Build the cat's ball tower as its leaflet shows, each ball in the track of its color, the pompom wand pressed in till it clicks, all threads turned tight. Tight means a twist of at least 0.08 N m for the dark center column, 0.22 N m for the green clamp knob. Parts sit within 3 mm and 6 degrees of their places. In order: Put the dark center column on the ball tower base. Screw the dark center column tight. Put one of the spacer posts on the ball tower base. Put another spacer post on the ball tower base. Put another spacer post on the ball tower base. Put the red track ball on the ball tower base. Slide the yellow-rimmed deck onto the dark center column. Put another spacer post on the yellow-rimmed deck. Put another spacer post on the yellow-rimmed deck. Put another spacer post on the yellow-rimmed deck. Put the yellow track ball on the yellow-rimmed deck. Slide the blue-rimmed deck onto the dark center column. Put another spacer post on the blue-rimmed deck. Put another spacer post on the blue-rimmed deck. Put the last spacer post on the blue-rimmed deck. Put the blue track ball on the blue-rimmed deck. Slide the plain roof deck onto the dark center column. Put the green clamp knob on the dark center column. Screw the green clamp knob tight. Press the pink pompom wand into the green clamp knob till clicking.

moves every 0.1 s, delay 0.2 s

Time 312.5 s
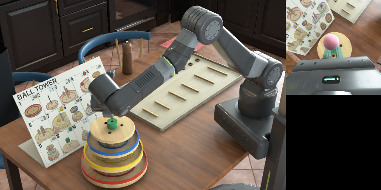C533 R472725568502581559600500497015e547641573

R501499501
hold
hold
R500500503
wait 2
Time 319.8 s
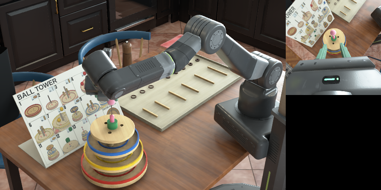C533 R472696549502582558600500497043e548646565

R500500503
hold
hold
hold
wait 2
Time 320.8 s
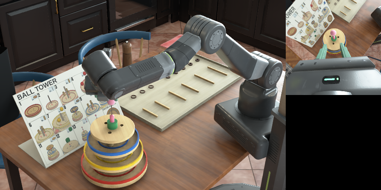C533 R472696550502582558600500497043e548646565

hold
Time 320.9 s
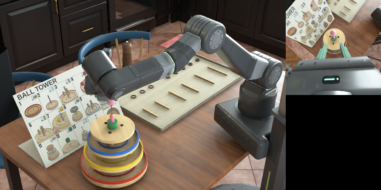C533 R472696550502582558600500497043e548646565

done
